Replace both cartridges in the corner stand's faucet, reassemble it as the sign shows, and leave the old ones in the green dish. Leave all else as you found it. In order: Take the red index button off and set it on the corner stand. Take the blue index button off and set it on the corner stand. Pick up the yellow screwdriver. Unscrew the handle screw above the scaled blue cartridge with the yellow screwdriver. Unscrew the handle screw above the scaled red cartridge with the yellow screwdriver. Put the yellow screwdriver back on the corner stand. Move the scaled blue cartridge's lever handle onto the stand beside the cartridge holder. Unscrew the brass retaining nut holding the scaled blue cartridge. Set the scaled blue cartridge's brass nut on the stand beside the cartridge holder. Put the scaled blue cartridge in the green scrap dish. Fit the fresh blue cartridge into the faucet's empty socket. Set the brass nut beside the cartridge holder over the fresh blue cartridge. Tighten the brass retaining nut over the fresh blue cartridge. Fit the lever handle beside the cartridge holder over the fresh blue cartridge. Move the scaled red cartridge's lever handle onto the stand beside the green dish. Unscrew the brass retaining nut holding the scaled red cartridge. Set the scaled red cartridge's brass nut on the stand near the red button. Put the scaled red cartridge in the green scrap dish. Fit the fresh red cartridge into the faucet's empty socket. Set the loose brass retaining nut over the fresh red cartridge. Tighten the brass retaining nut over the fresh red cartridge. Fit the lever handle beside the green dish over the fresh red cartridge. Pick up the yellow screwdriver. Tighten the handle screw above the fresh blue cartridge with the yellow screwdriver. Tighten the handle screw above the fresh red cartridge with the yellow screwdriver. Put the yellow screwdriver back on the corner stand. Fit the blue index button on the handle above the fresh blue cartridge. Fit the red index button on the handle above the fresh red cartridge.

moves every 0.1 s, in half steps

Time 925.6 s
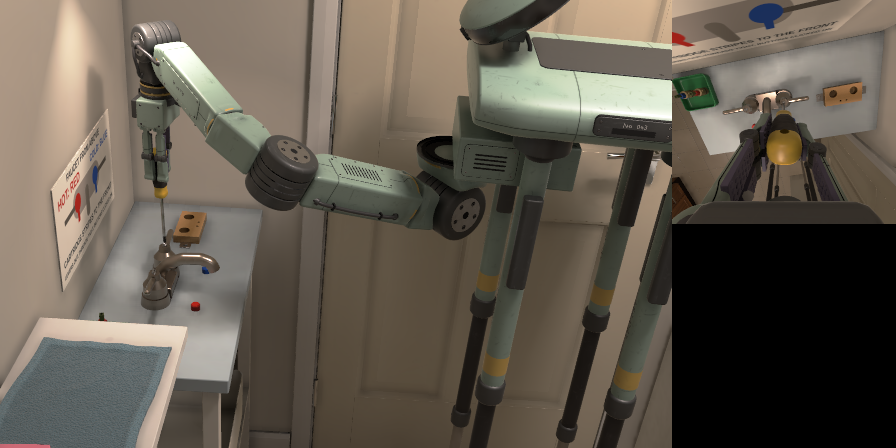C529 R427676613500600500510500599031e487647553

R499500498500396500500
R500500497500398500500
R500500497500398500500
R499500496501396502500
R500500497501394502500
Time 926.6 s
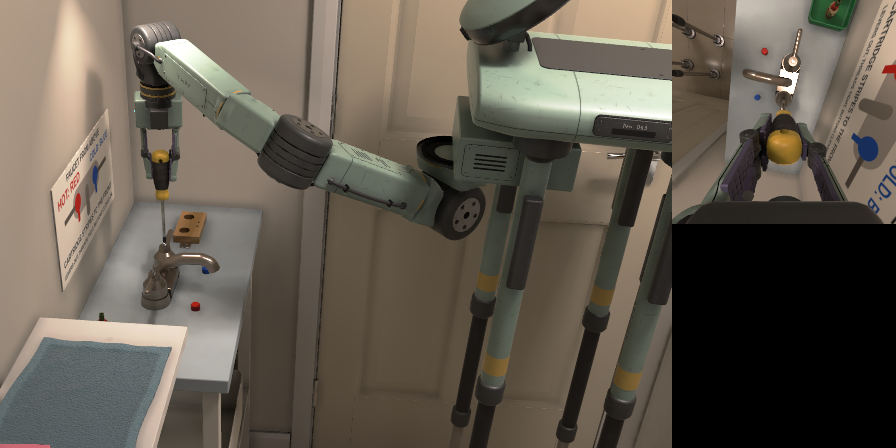C529 R427677612500600500405500470031e492637553

R502500499500394500500e503498497
R502498499500394500500
R503502500500404500500e502500499
R503506500500440500500e498512494
R500514500500478500500
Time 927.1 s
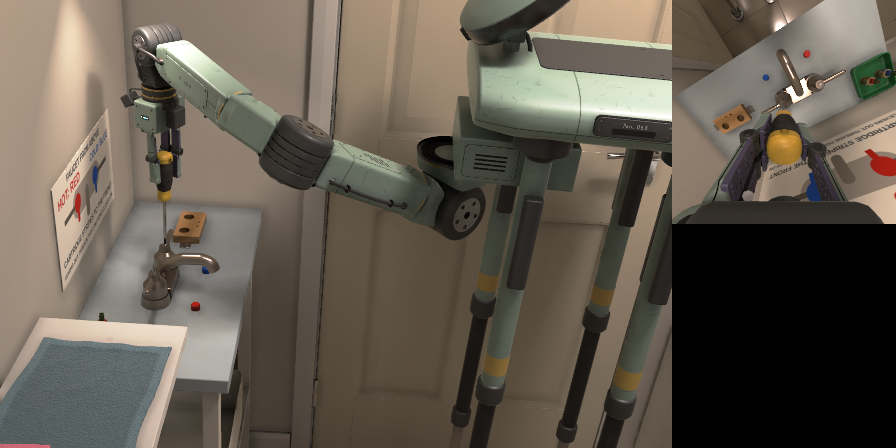C529 R428678612500600500452500412031e492637552

R498510501e496512495
hold
hold
hold
R499506498500546500500
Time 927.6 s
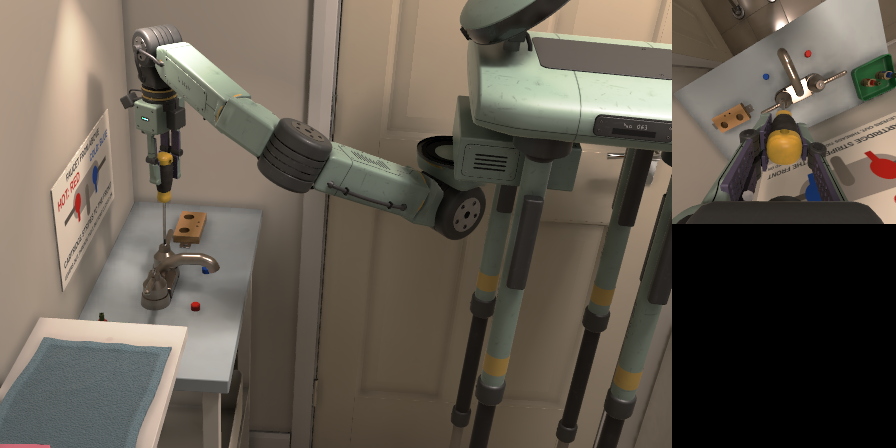C529 R428678612500600500449500414031e492638552

R497506500500590500500
R496506498500606500500
R497506500500608500500
R496506501500610500500
R496506501500610500500
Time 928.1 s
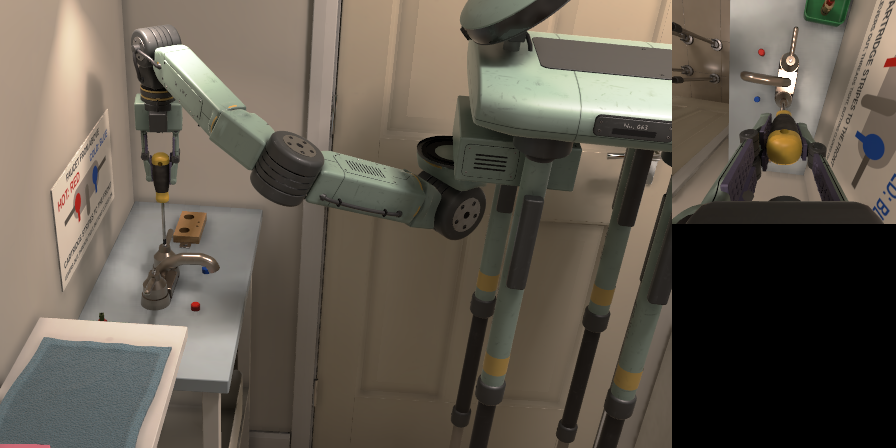C529 R427678612500600500400500495031e489644551

R497506503500608500500
R497506503500610500500
R497506503500606500500e500496503
R498506501500610500500
R500506503500610500500
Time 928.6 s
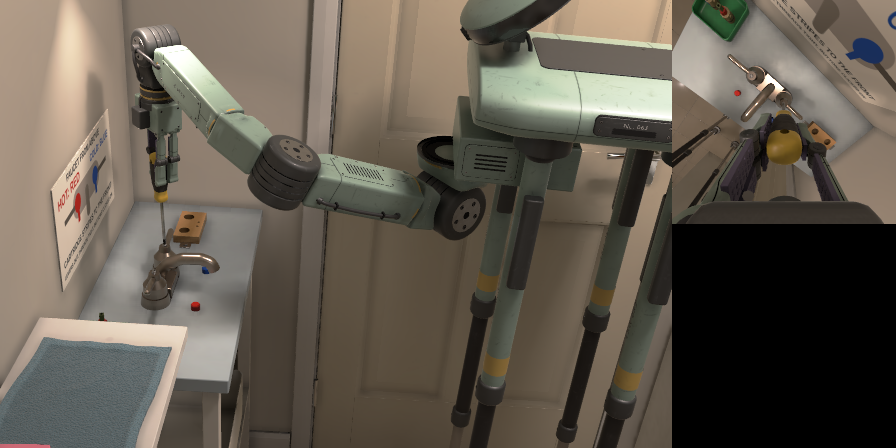C529 R427678612499600500443500582031e488646552

R500506503499608498500e498502501
R500506503499608498500e503492500
R501506502502606499500
R501506502502608499500
R501504502499602498500
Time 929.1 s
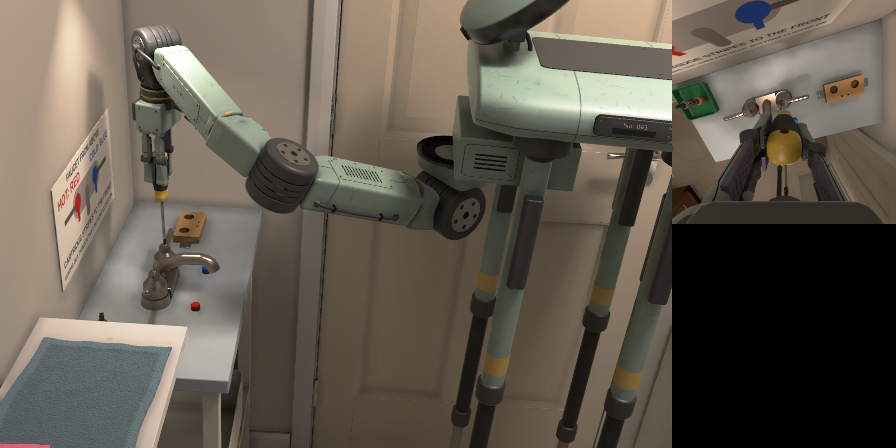C529 R427678613500600500539500592031e487647552

R501496502499560498500
R500490500500504500500
R500488500500450500500
R499492498500408500500
R497498500500388500500
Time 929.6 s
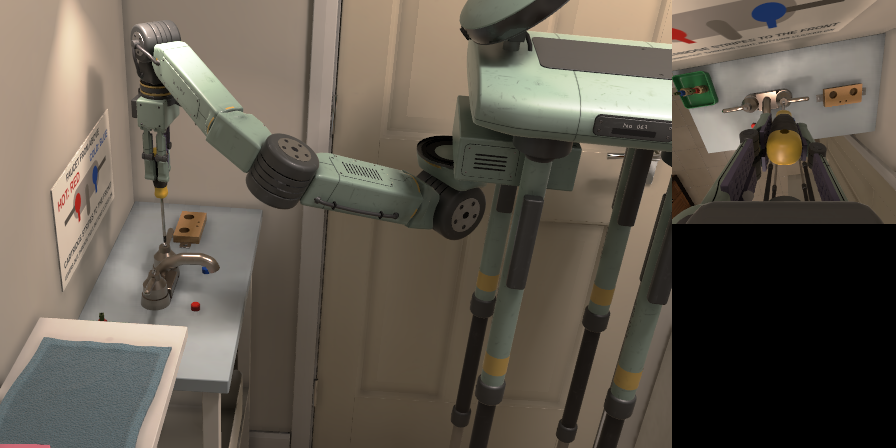C529 R427676613500600500507500600031e487646553

R497500497500386500500
R500500497500388500500
R500500497501388502500
R500500497501388502500
R502500496500388500500
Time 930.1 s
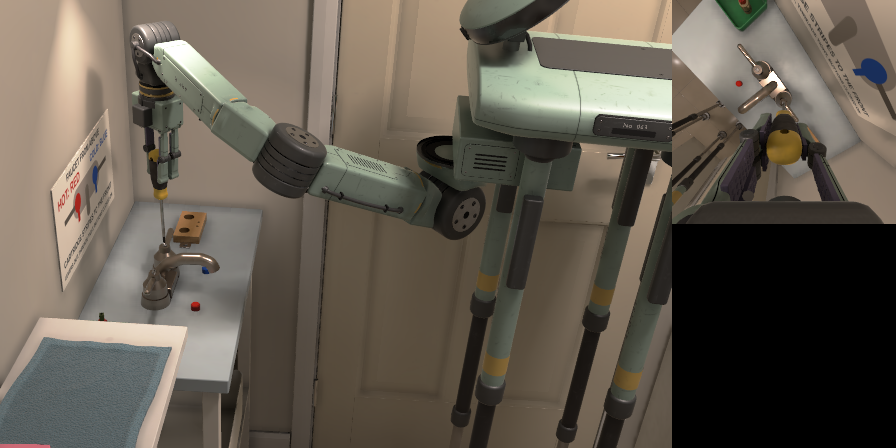C529 R427677612500600500415500553031e490641553

R502500499500388500500
R502500499500388500500
R503498497500386500500
R503500497500386500500e503498497
R503500500501388502500
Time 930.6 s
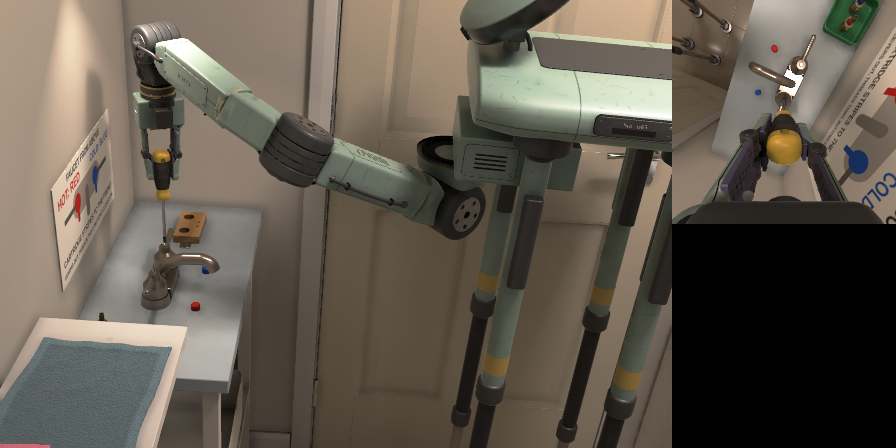C529 R427677612500600500413500451031e492636553

R503502500500386500500e503498497
R503498500500388500500e497504500
R503500503500384500500e497506500
R501500502500384500500e501496502
R501498502500386500500e498502501
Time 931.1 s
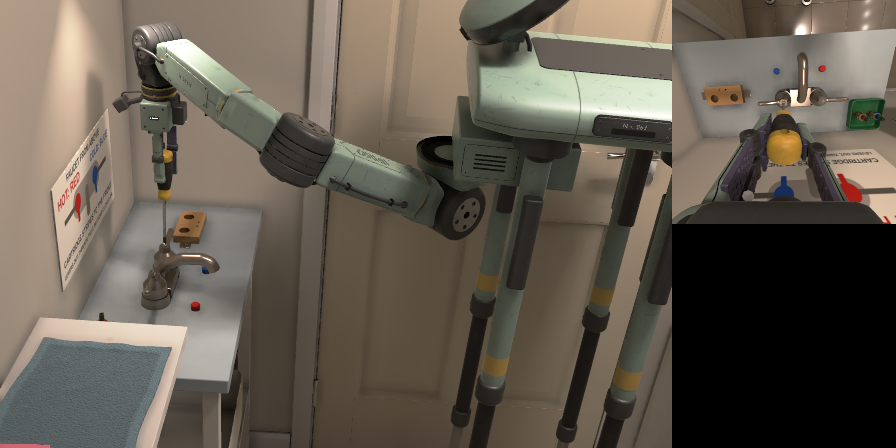C529 R428677612500600500502500400031e493636552

R503498503500388500500
R500502503500386500500e496504501
R500500503500384500500
R500502503500394500500e498500501
R500506500500434500500e494510500
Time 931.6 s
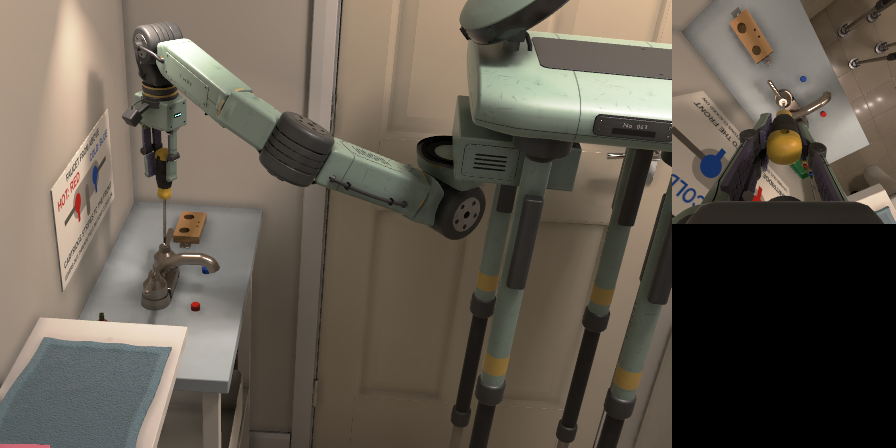C529 R428677613500600500586500448031e493636553

R500514500500476500500e490522495
R500510500
hold
hold
hold
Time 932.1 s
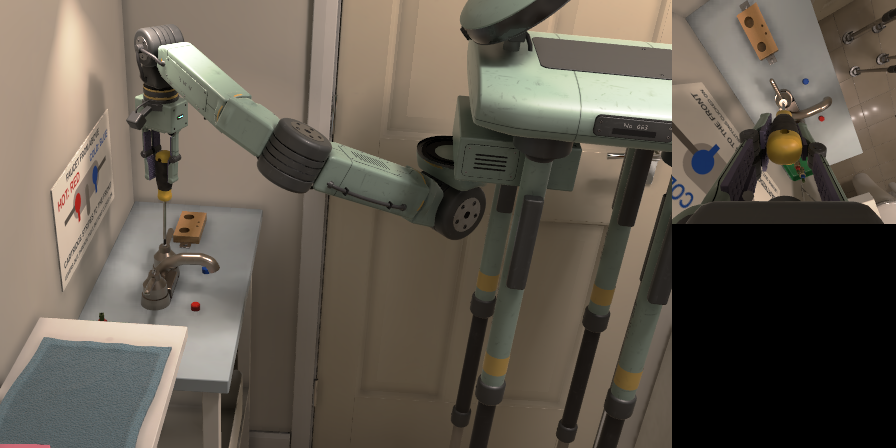C529 R428678613499600500588500452031e492638552

R499506498500528497500
R499508498499558498500
R500508497500568500500
R500508497500568500500
R499508498502568499500
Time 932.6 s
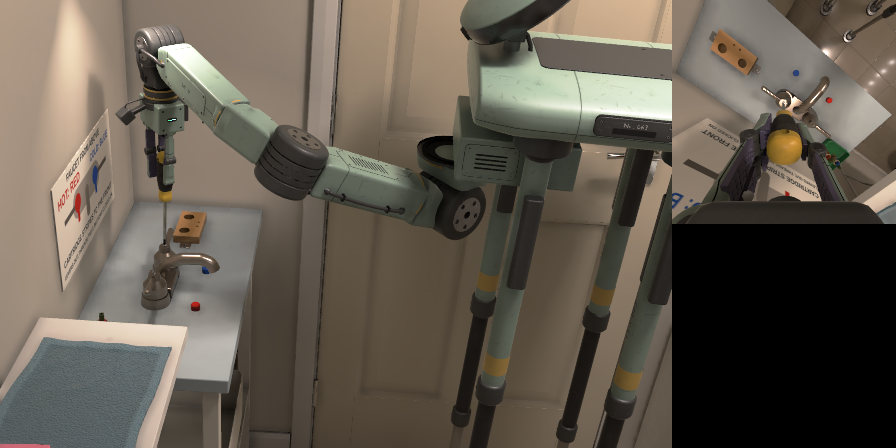C529 R428678612499600500553500415031e491641551

R499508498499568498500
R499508498499568498500
R497508497500568500500
R497508497502568499500
R499508498499568498500
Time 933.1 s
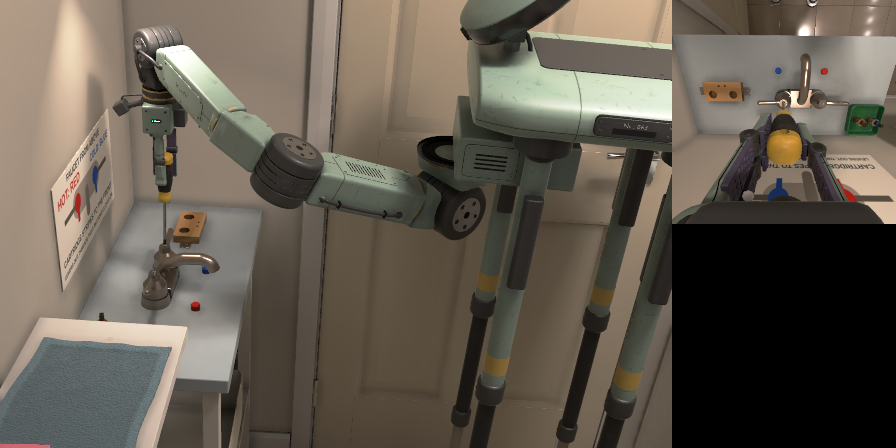C529 R428678612500600500493500400031e489645551

R499508498500568500500
R499508498500570500500
R497508500499568498500e501498502
R497508500499568498500e501494502
R497508500500568500500
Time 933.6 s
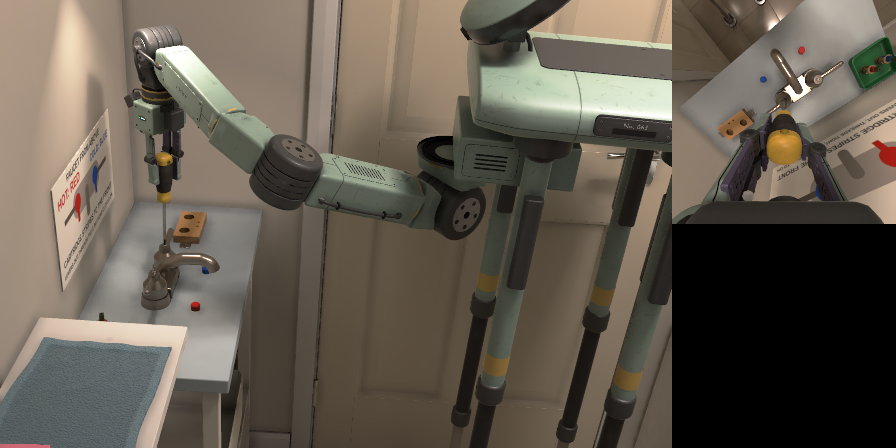C529 R428678612500600500436500424031e489645551

R497508500500566500500
R497508500499552498500
R500500500500498500500
R500500500
hold
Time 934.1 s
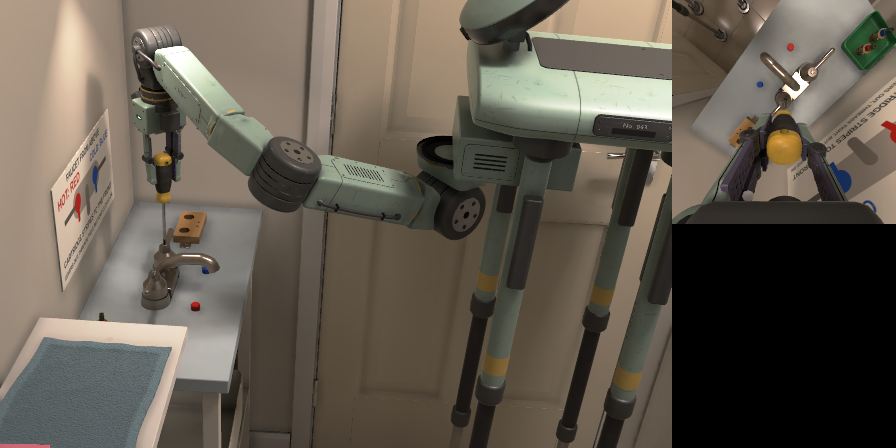C529 R427678611500600500424500435031e488646551

hold
hold
R500472500
R500448497500494500500
R501450489500462500500
R499468480500428500500
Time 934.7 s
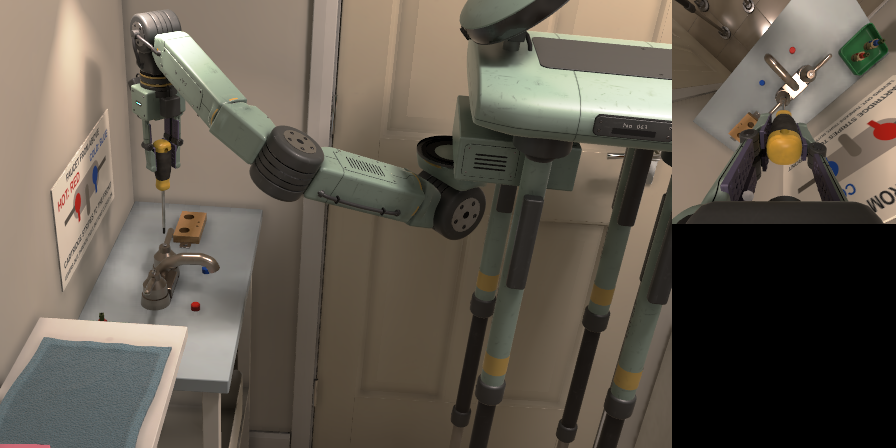C529 R428670611500600500433500426031e489642553

R499484472500406500500
R500496469500394500500
R500500469500390500500
R500500469500386500500
R500500469500386500500
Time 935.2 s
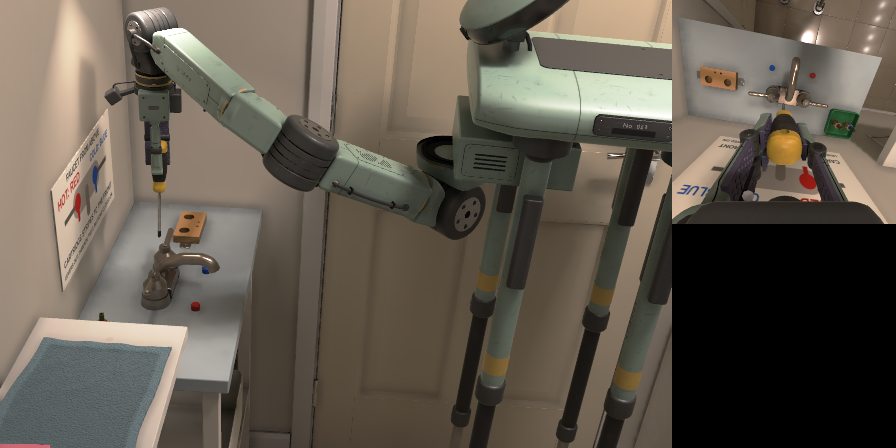C529 R427668602500600500525500403031e495635549

R500498469500390500500
R498498467500386500500e515490487
R499500472500390500500e507504486
R498502470500390500500e511496488
R500500469500390500500e510502487
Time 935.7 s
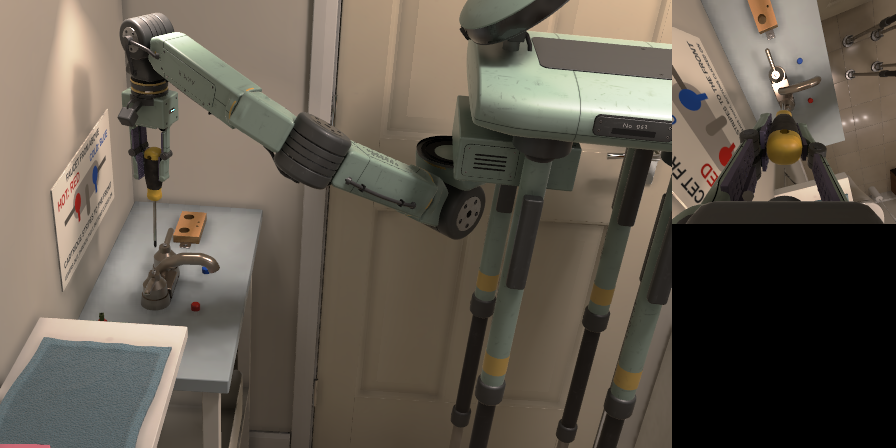C529 R427668594500600500597500475031e499632546

R501500470500388500500e510502487
R499506474500396500500e512492490
R500520482500428500500
R501532489500466500500
R499530496500488500500
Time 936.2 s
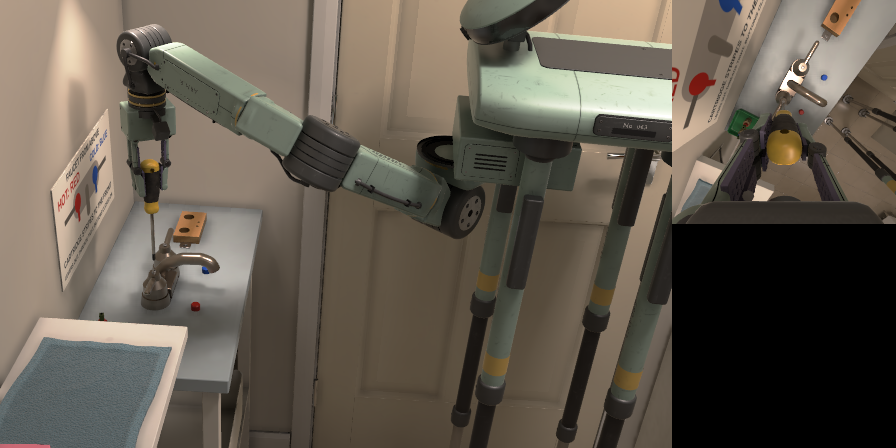C529 R427672588500600500587500549031e502633542

R499520498
hold
R500502500
R500500500
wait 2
R500502500
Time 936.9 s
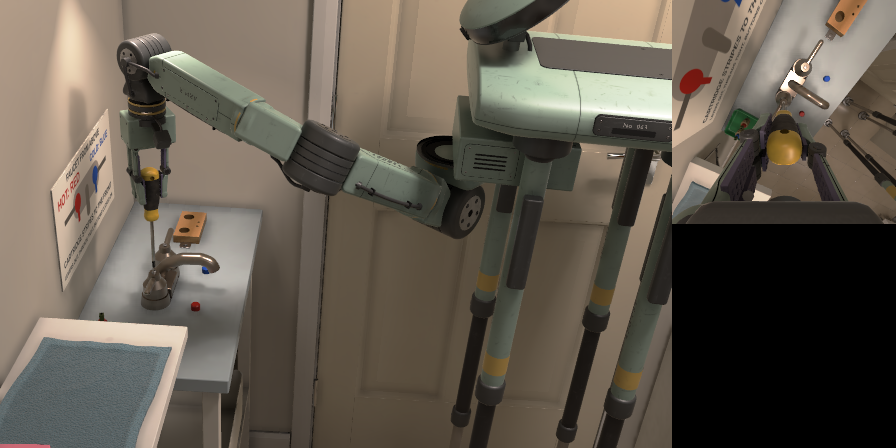C529 R427675588500600500587500550031e502633541

R500506500
R500512500
R500512500
R500508500
hold
hold
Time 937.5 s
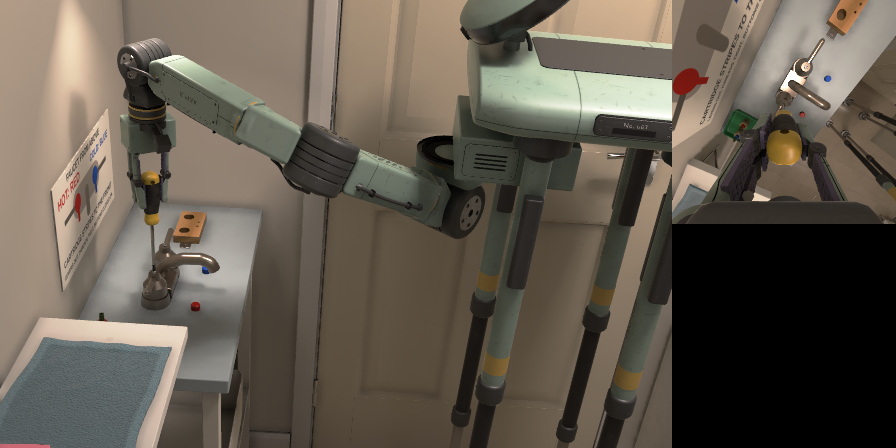C529 R427677588500600500587501550031e502634541

R502504499502548499500
R502504499502596499500
R502504499500612500500
R502504499500616500500
R502502499500612500500
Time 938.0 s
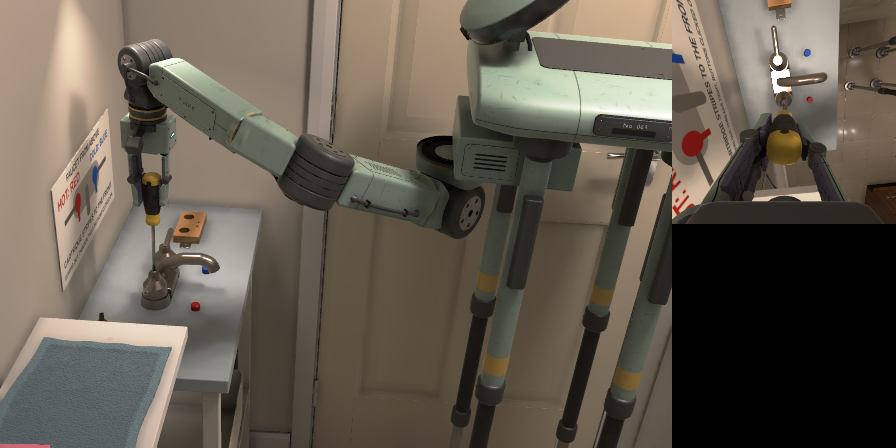C529 R427677587500600500597500475031e500639539

R500502497500616500500
R500502497500616500500
R500502497500616500500
R500502497500612500500
R499502496500612500500e497508497
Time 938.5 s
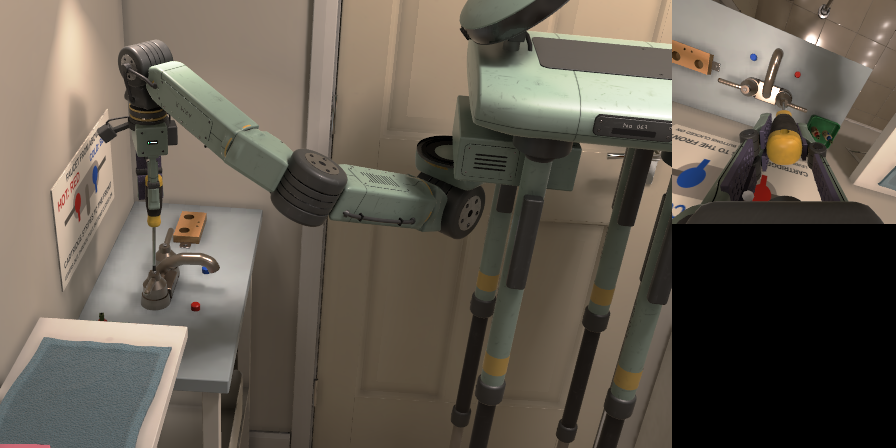C529 R428678587500600500522500402031e498645538

R497502497500614500500
R497502497500614500500e497506500
R497502500500614500500e501492502
R497502500500614500500
R497502500500614500500
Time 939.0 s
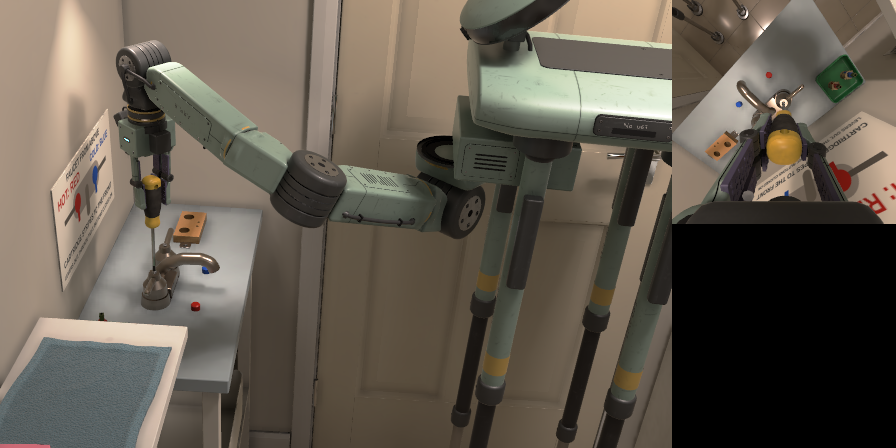C529 R427678586500600500424500435031e498646538

R496502501500612500500e501496502
R496502501500616500500
R497502503500612500500
R497502503500616500500e501496502
R498502501501614502500e504490499
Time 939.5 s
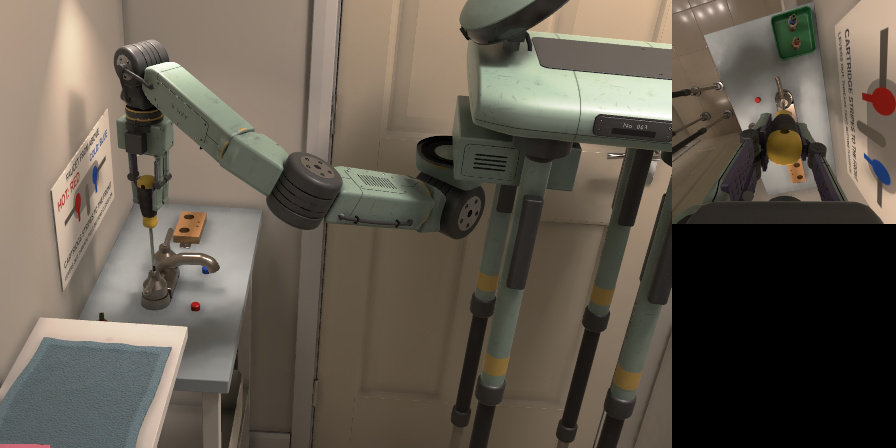C529 R426678586500600500407501536031e497646539

R500502503501614502500
R498502504500614500500e498500501
R498502504500616500500e501494502
R500502503500616500500
R501502502501616502500
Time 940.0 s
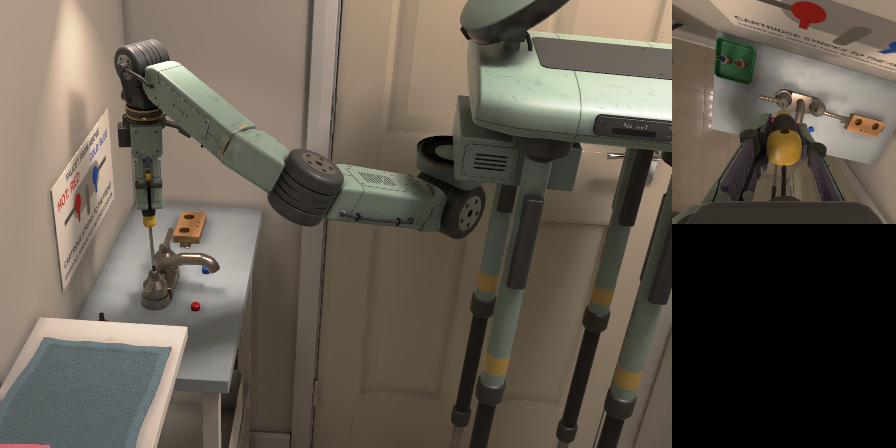C529 R426678587500600500488500599031e497646539

R501500502500606500500
R501492502500558500500
R500486500500506500500
R500486500501450502500
R499494498500406500500
